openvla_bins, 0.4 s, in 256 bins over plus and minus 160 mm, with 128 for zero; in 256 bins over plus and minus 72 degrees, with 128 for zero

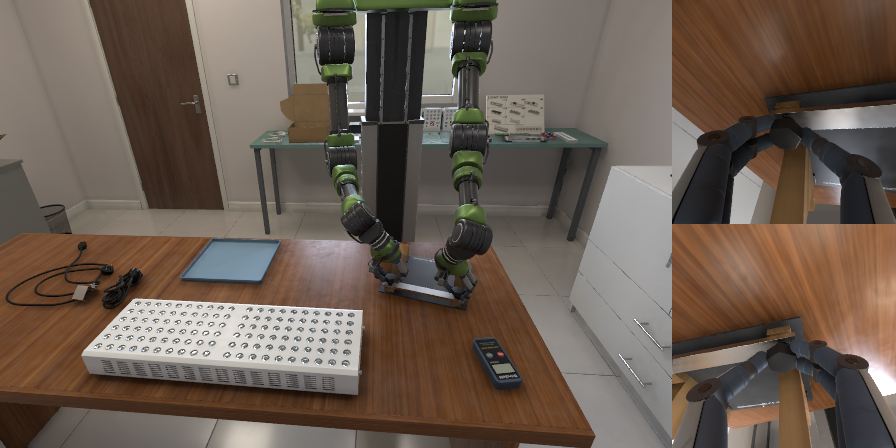R 163 162 1115, 18 73 66, -87 -20 46, 25, tips 0 -25 144, 12 15 146, -12 19 147. L 353 193 1049, 35 76 54, -74 -13 66, 24, tips 0 24 144, 12 -18 146, -12 -17 146. Base. Camera 704, -3 -89 -45

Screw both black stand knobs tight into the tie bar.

128 128 127 128 122 125 20 128 128 128 128 128 128 128 128 128 128 127 129 129 166 147 19 128 128 128 128 129 127 128 128 128 128 128 128
